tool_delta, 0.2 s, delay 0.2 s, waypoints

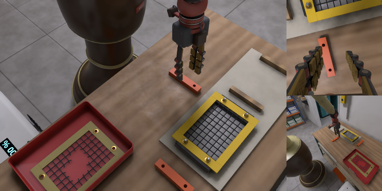R 139 673 547, 7 99 -12, -82 -1 -58, 50. Base. Camera 1580, 0 83 56, 100 0 0

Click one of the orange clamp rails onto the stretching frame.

R486488511502489485500 B500500500
